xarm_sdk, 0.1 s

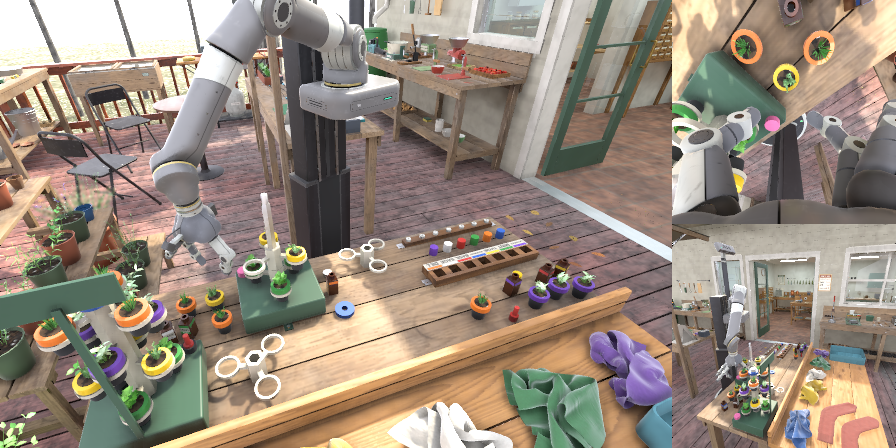R 196 -569 931, -4 9 -99, -91 -42 0, 63, tips 0 -45 176, 30 125 157, 0 42 178, -30 125 157. Base. Camera 965 -741 1520, -66 51 -55, 62 78 -2
arm.set_servo_cartesian([196.4, -569.0, 931.4, -179.7, 5.8, -64.9])
arm.set_gripper_position(353)
arm.move_thumb(0.0, -44.7, 175.6)
arm.move_index(30.3, 124.6, 157.1)
arm.move_middle(0.0, 41.8, 177.8)
arm.move_ring(-30.3, 124.8, 156.6)
base.move(0.0, 0.0, 0.0)

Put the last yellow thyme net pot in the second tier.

arm.set_servo_cartesian([202.2, -590.0, 903.3, -179.9, 9.0, -64.9])
arm.set_gripper_position(355)
arm.move_thumb(0.0, -45.1, 175.6)
arm.move_index(30.3, 124.5, 157.1)
arm.move_middle(0.0, 42.0, 177.9)
arm.move_ring(-30.3, 124.9, 156.4)
